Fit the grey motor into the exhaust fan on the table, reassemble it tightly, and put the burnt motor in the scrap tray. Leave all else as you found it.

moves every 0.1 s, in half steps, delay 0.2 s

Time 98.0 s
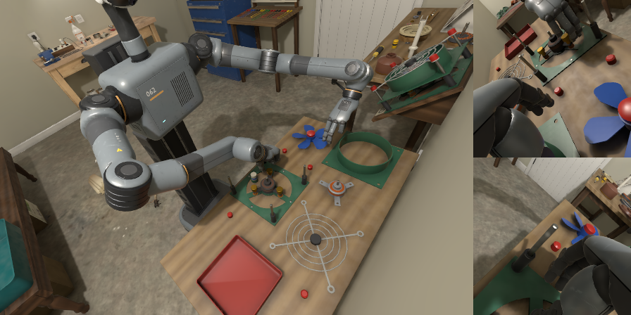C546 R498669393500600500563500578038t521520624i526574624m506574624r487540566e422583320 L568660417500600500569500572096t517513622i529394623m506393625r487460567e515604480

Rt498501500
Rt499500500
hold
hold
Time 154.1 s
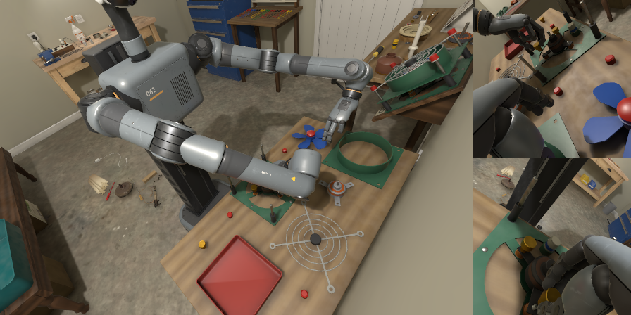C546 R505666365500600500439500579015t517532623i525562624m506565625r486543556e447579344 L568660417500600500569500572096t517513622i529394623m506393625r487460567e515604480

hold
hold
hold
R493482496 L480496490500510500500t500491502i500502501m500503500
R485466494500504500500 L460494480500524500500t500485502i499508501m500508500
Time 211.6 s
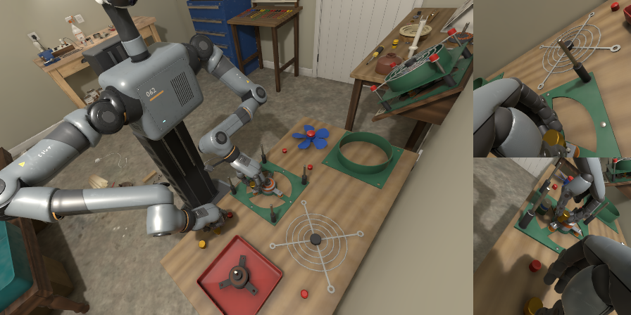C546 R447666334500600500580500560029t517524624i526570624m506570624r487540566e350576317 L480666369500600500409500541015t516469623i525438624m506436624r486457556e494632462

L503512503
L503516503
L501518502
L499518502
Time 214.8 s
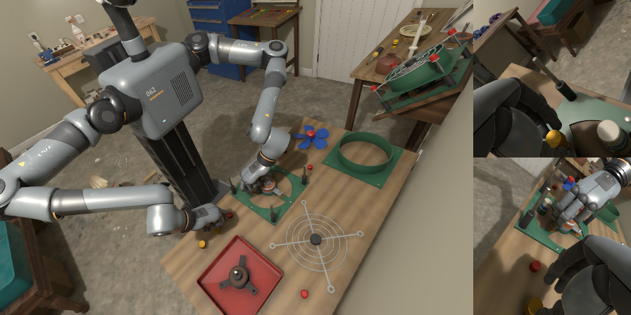C546 R447666334500600500580500560030t517524624i526570624m506570624r487540566e350576317 L482670370500600500590500544022t518473623i525434625m506434625r486457556e519590461

L499496496500472500500r500502506
Lt499501500r500501505
L500500500r500499504
hold
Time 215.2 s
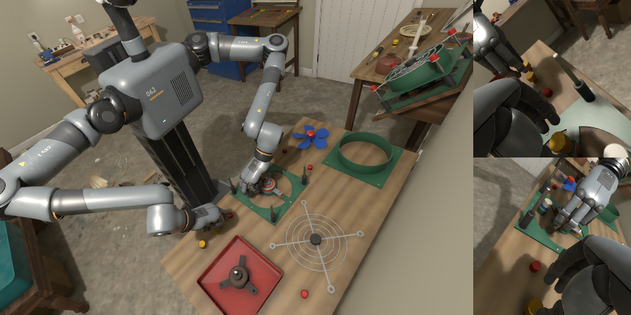C546 R447666334500600500580500560030t517524624i526570624m506570624r487540566e350576317 L481669369500600500575500566037t517480623i526426625m506426625r487460563e520587464

L501500498
L503500488r500500501
L505502476
L495506474
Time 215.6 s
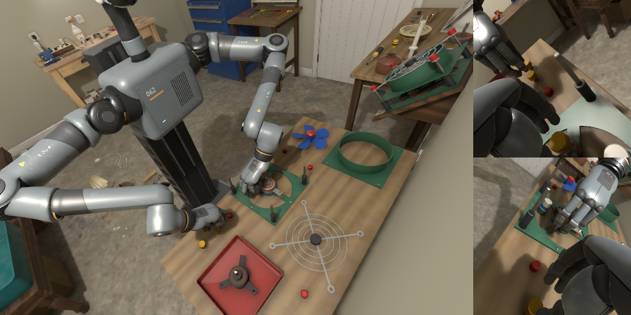C546 R447666334500600500580500560030t517524624i526570624m506570624r487540566e350576317 L481669369500600500575500566038t517480623i526426625m506426625r487459566e520587464

L480508475
L475504478
L470502481t501498500
L465500492t503495500e498500487
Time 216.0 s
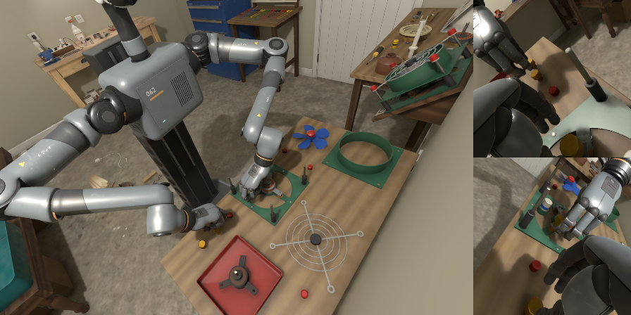C546 R447666334500600500580500560030t517524624i526570624m506570624r487540566e350576317 L480670364500600500575500566040t516482623i526426625m506426625r487460567e519589459

R498500499 L463500506e501496498
L470500523t506495501e504492509
R499498502 L487502538t507498501
L508502538t506502501
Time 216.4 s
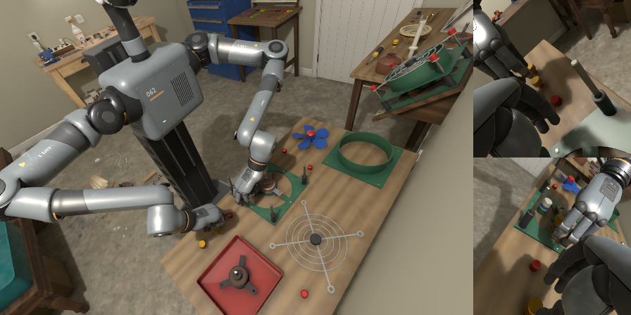C546 R447666333500600501580500560030t517524624i526570624m506570624r487540566e350576317 L474670361501600500576500565037t513480623i526426625m506426625r487460567e518589455

L523504530t503505501
L533504516t500507501
L537504501t497510501
L532500482t495510500
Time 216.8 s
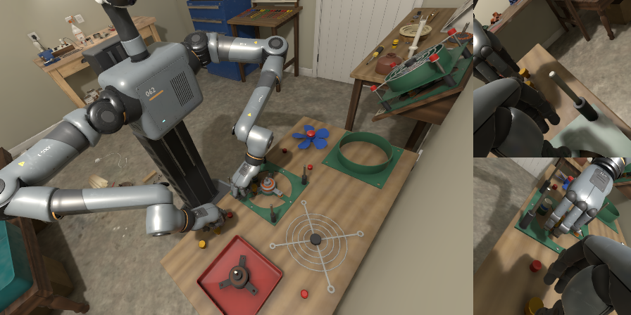C546 R446665334500600500580500559030t517524624i526570624m506570624r487540566e350576317 L474670368500600500576500565030t522473623i526426625m506426625r487460567e520588460

L524500467498500499500t493509500
L505500462t492502500
R499502496 L483500466t492496499
L468498480t495493499
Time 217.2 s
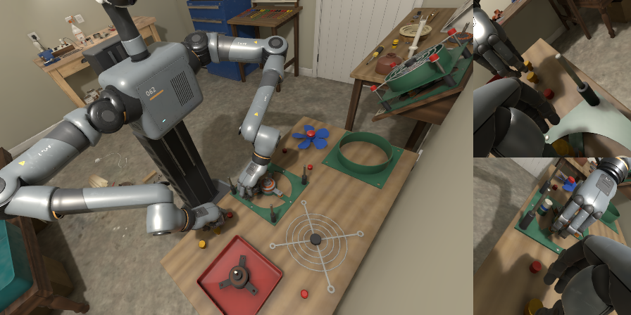C546 R447665334500600500580500560030t517524624i526570624m506570624r487540566e350576317 L480671366500600500575500566045t522488624i526426625m506426625r487460567e519588460

R496498501 L461498497t498490499
L468498516t502491500e503492505
L478500531t505492500
R501500502 L498502537t507497501
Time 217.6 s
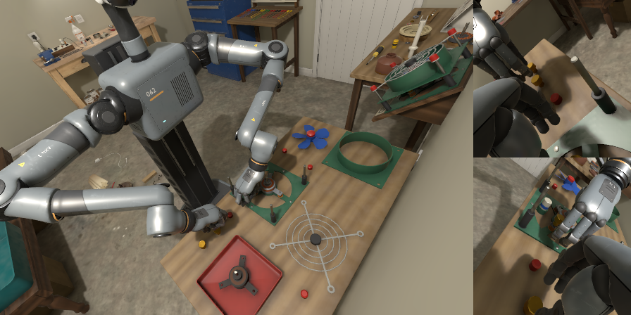C546 R446666333500600501580500559030t517524624i526570624m506570624r487540566e350576317 L474670361500600500576500565040t510483623i526426625m506426625r487460567e519589455

L515504536t507502501
L530504525t505506502
L538504511t502511502
L540504493t498515502
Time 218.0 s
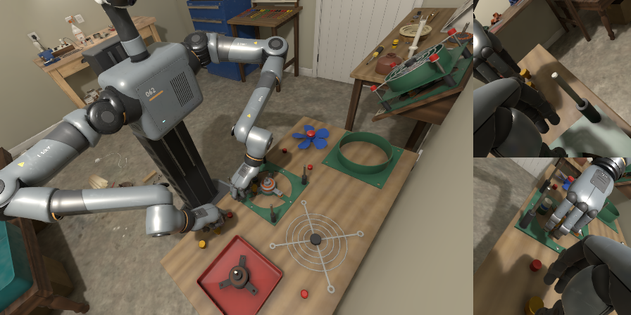C546 R446666334500600500580500559030t517524624i526570624m506570624r487540566e350576317 L473670367500600500576500565026t519469622i526426625m506426625r487460567e520588461

L536506475t493518502
L525506466t488520502
L516506461t483521502
L504506466t478519501
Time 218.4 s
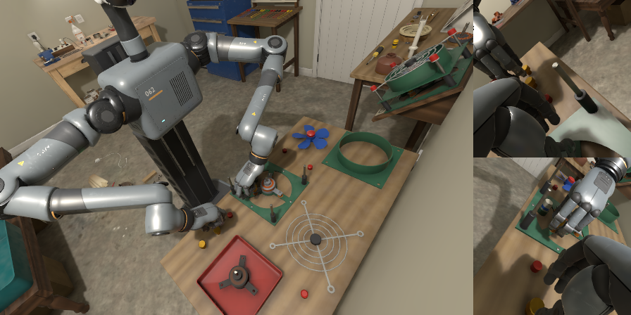C546 R446665334500600500580500559030t517524624i526570624m506570624r487540566e350576317 L476670367499600501575500566027t531470622i526426625m506426625r487460567e519588460

L497508474t475515501e497498482
L495508496t475516500
L491508522t484516499
L498504537
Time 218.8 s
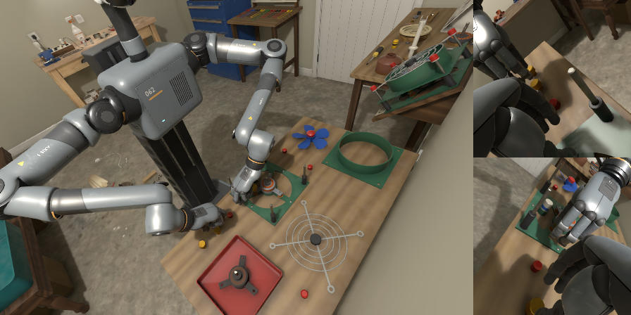C546 R446666334500600500580500560030t517524624i526570624m506570624r487540566e350576317 L473670361500600500575500567036t521478623i526426625m506426625r487460567e518588455

L510504543t499513500
L527504537t502515501
L540506528t504520502
L547508512t504526502
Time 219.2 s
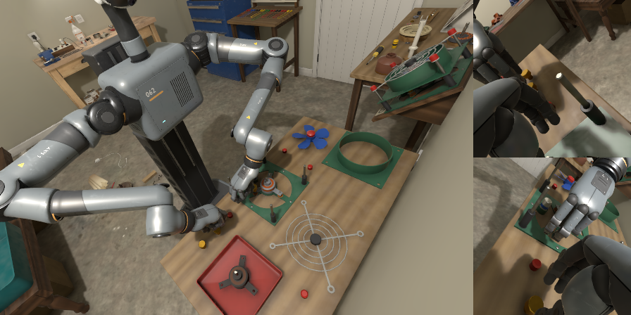C546 R446666333500600501580499559030t517524624i526570624m506570624r487540566e350576317 L472670366500600499576501565029t505472621i526426625m506426625r487460567e520588459

R507500504 L547510497t504533503
L537512486502496499500t504539503
R506500502 L525512480t502543502
L506512485t500545501e496500478
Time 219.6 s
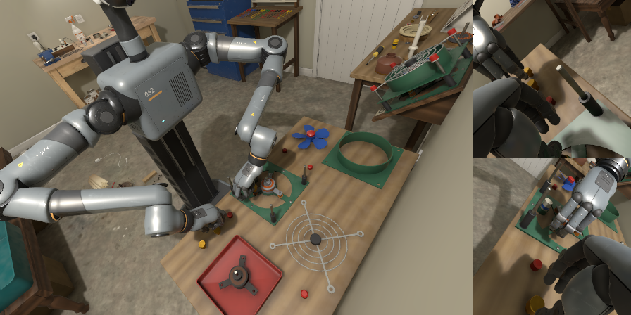C546 R446666334500600501580499559030t517524624i526570624m506570624r487540566e350576317 L476669365499600499576501565020t516463620i526426625m506426625r487460567e520588459

L482514497t502537498
R499498502 L469502506t502510498
R494498498 L467498513t500488501
R494500498 L479498523t501479502
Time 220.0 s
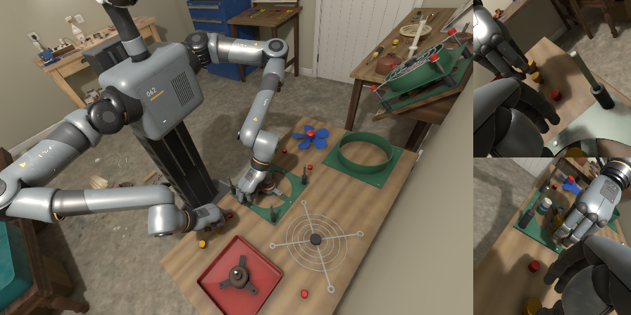C546 R448666334500600500580500560030t517524624i526570624m506570624r487540566e351576317 L476671362500600500575500566066t517508622i526426625m506426625r487460567e519588455

R496500499 L490498528499502502500t503472502
L501500525t504470500
L516500515t503472499
L527500500t501478498
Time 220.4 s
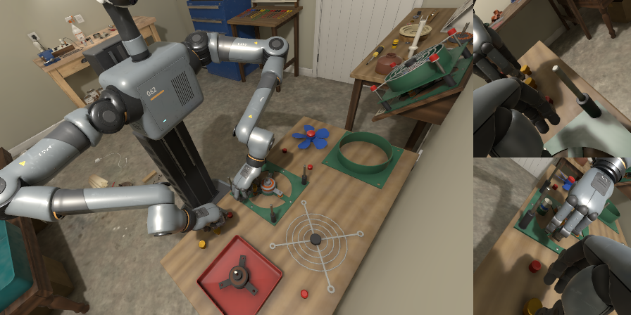C546 R447666334500600500580500560030t517524624i526570624m506570624r487540566e350576317 L474671367500600500575500566058t516501623i526426625m506426625r487460567e519588459

L530498484t500483498
R502502499 L523498471t497486498
R502502499 L510498459498500499500t493488498
R503502497 L490498455e494498463
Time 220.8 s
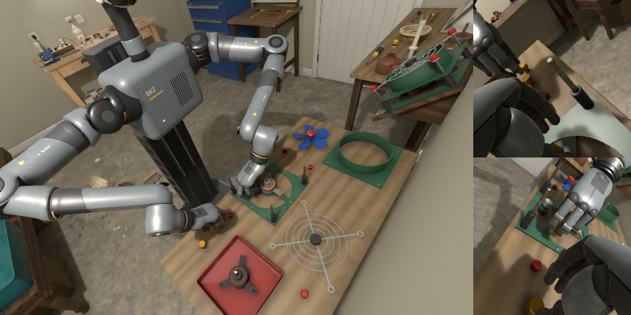C546 R446665334500600500580500560030t517524624i526570624m506570624r487540566e350576317 L478671369500600501575500566038t524481623i526426625m506426625r487460567e520588461

R499502496500500500500 L475498464t494482497e494500469
L491494483t500485498e497504489
R497498503 L521490500t500498500e501496502
R503498505 L532494520t502509502
